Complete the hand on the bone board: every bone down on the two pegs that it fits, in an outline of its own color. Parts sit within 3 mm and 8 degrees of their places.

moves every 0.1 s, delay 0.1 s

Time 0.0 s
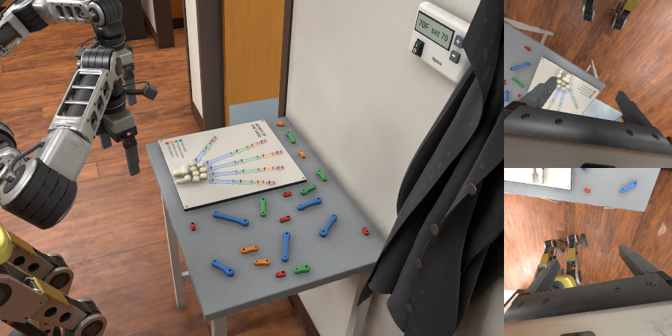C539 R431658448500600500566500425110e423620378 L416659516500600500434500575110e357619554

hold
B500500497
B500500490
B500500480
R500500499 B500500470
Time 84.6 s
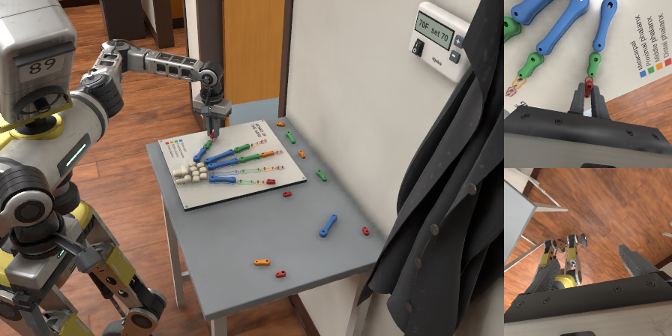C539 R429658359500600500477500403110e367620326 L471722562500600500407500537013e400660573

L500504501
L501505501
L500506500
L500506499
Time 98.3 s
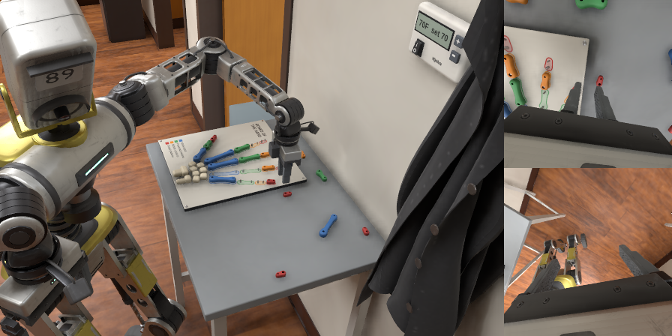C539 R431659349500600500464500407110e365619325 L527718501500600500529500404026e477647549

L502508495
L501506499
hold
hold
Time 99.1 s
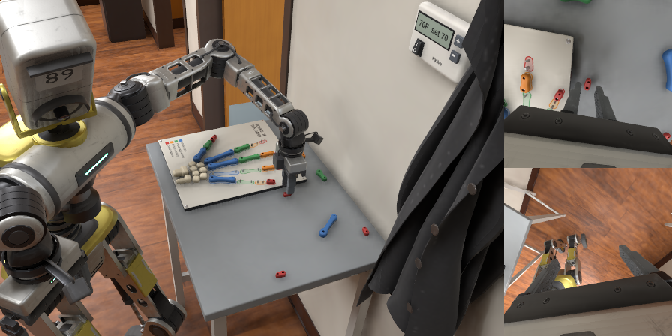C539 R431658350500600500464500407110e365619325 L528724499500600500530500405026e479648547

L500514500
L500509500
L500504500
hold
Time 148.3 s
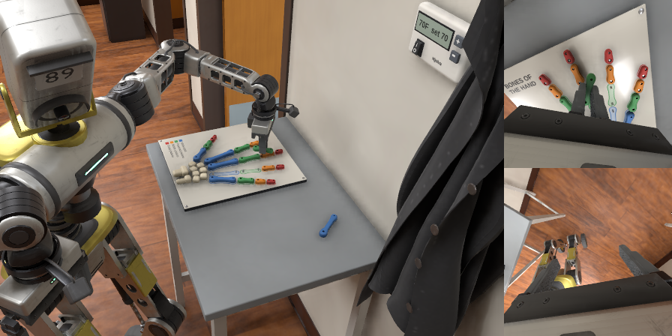C539 R431658350500600500464500407110e365619325 L507717531500600503491503400011e445655564

L480507471497474501500
L489509484498485501500
L496509493
L499507498
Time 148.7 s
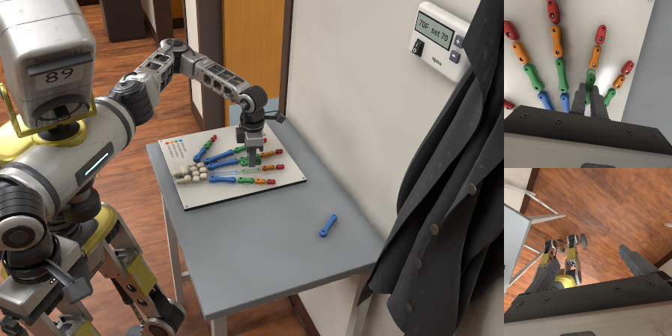C539 R431658350500600500464500407110e365619325 L501721522499600500517500401011e444655565

L500504500
hold
hold
hold
L500501500500499500500
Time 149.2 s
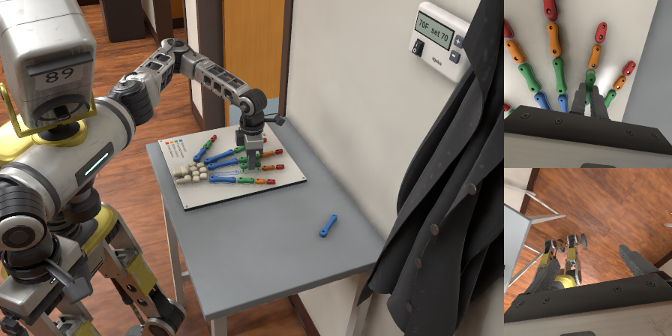C539 R431658350500600500464500407110e365619325 L501722522499600500517500401011e445654564

L500503501
L500504501
L500505500
L500505500e499504500
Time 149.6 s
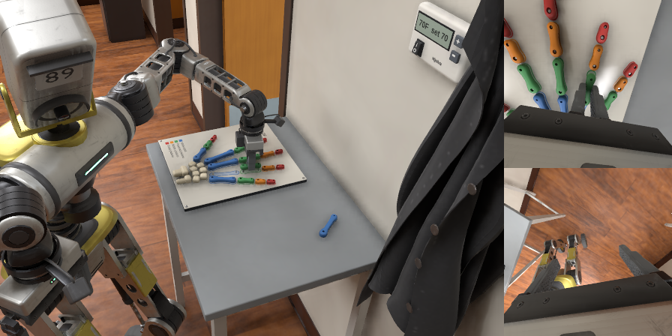C539 R431658350500600500464500407110e365619325 L501723523499600500518500402011e445654564

L500506500
L500506500500500499500
L500505500
hold
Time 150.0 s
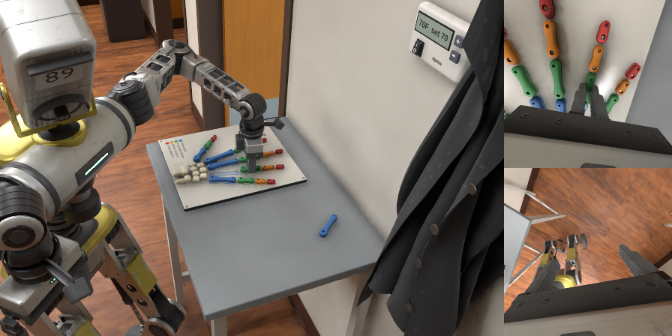C539 R431658350500600500464500407110e365619325 L501725523500600500518500402011e445655564

hold
hold
L499501500500500501510
hold
hold
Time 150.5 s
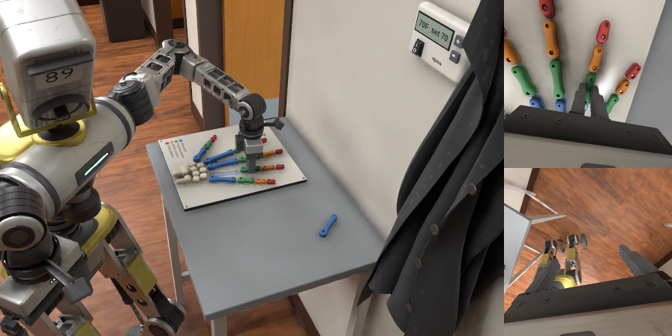C539 R431658350500600500464500407110e365619325 L501726523499600500518500402021e445655564

hold
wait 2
L501490500
L501481500
L503481496500499500500
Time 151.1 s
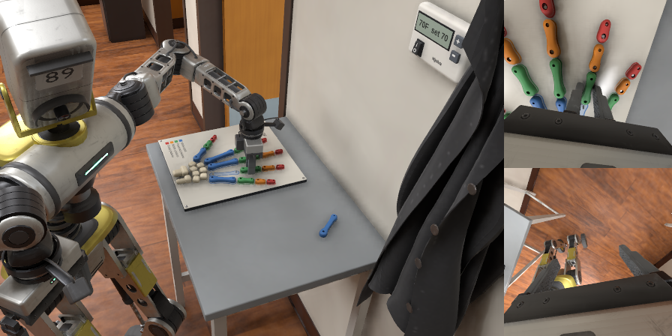C539 R431658350500600500464500407110e365619325 L501723523499600500518500402021e444655564

L508486491500496500500
L519491480500491500500
L530496469500486500503
L537499461500483500500
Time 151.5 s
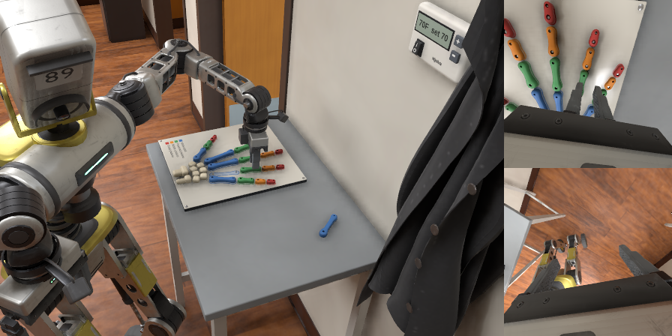C539 R431658350500600500464500407110e365619325 L507717516499600500527500404021e456652561

L539500458500481500500
L540499457500481499500
L541499456500481499500e548487462
L541500456500480500500e545487457
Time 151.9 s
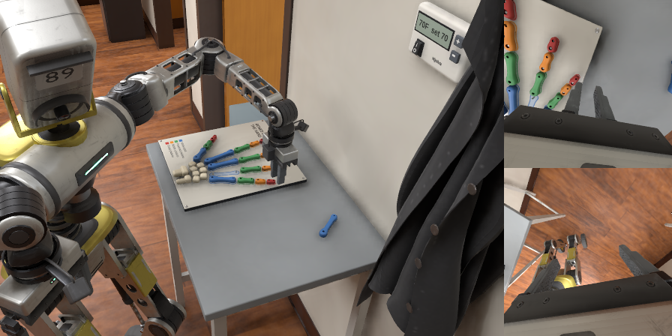C539 R431658350500600500464500407110e365619325 L525717498499600500553500415024e479647547

L541500457500480499500
L540500457500481499500
L539500459500482499500
L533502464500485499500
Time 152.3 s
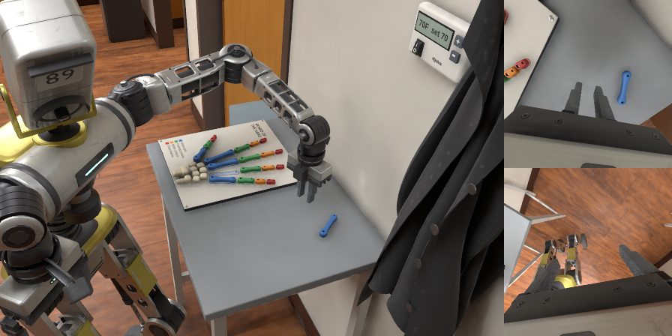C539 R431658350500600500464500407110e365619325 L543717479500600500575501434024e495645526

L526505471500488500500
L517507482500492500500
L509509492500496499500
L503508498
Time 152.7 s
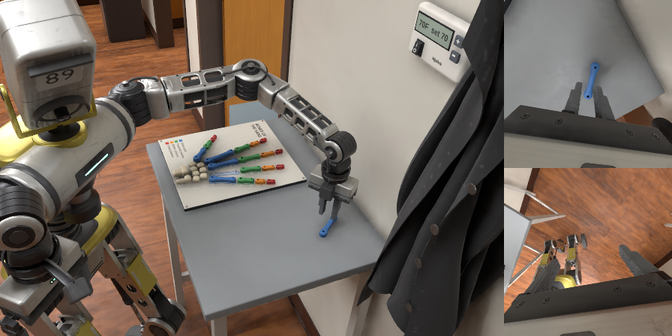C539 R431658349500600500464500407110e365619325 L553719469499600500585501447024e500647514

L501506500
hold
hold
hold
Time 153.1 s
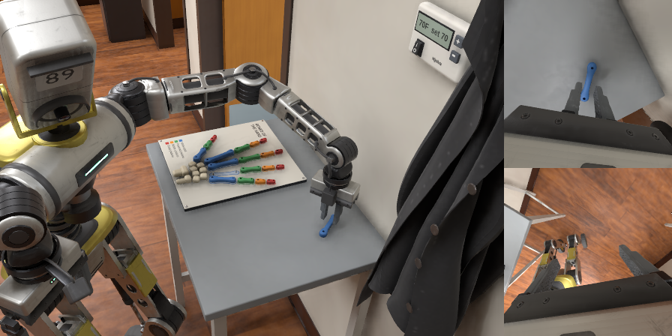C539 R431658350500600500464500407110e365619325 L553722468500600500585500448024e501648514

hold
L500507500
L500514500
L499516501
L500513500
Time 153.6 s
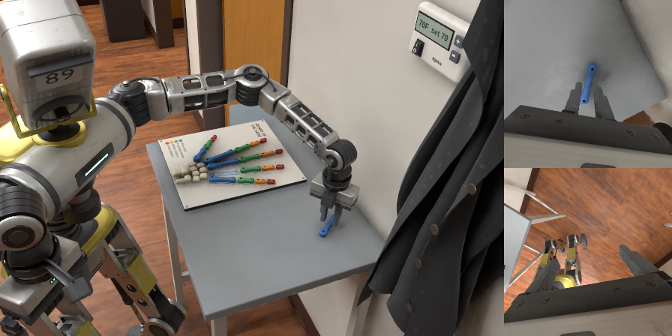C539 R431658350500600500464500407110e365619325 L553725468500600500585500448024e501650513

L500508500
L500504500
hold
hold
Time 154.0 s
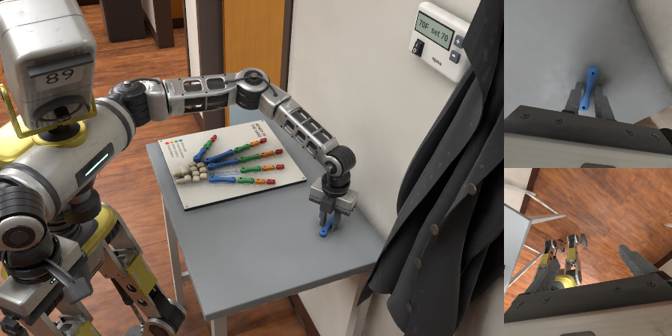C539 R431658350500600500464500407110e365619325 L553729469500600500585500448024e501651513

L500500499500499500477
hold
hold
hold
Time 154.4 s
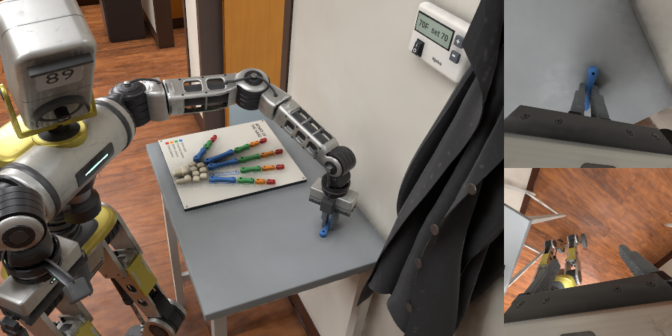C539 R431658350500600500464500407110e365619325 L553729468500600500586500448011e501651513

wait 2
L500487500
L499475501
L495474503500502500500
L490481507500504501500
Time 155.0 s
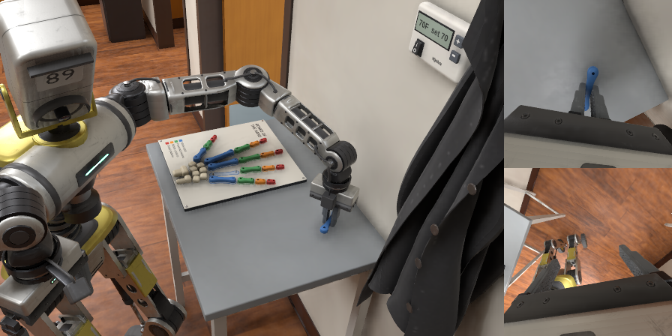C539 R431658350500600500464500407110e365619325 L553722469500600500585500448011e500647515

L478488516500508501500
L466494525500511500500
L458497532499514500500e475494547
L454499534500516501500
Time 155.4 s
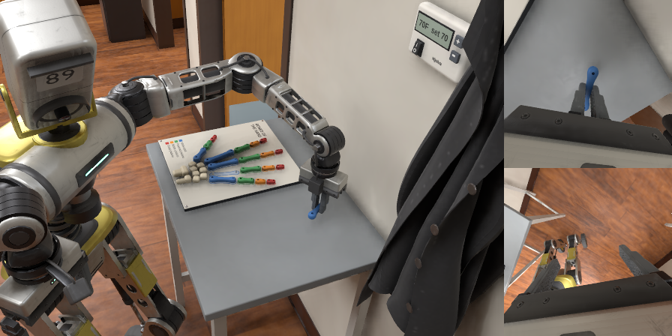C539 R431658350500600500464500407110e365619325 L541717477501600500578500437011e492644531

L452501535500517501500
L451501535500517501500
L452500535500516500500
L452500535501516500500
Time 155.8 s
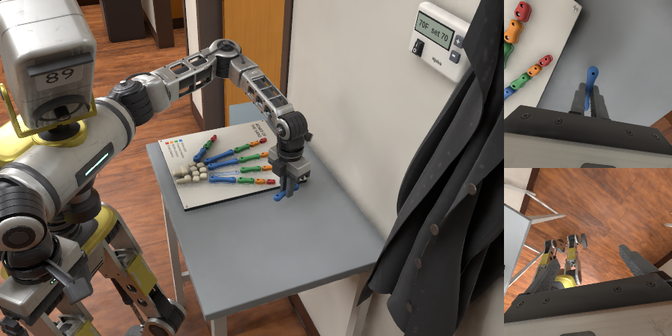C539 R431658350500600500464500407110e365619325 L520717492500600499559499420011e475647550

L452500535501517501500
L452500535500517501500
L452501535500516501500
L454501534500516501500e435518517
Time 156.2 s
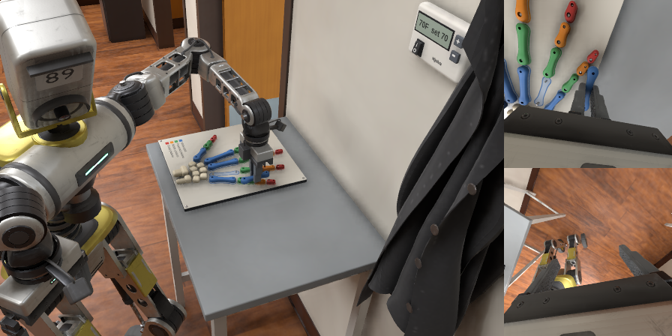C539 R431658350500600501464501407110e365619325 L499717507500600499538499407011e450654563

L461503529501514500500e440517510
L469505523501511500500
L480508515500507501500
L490509507500503501500
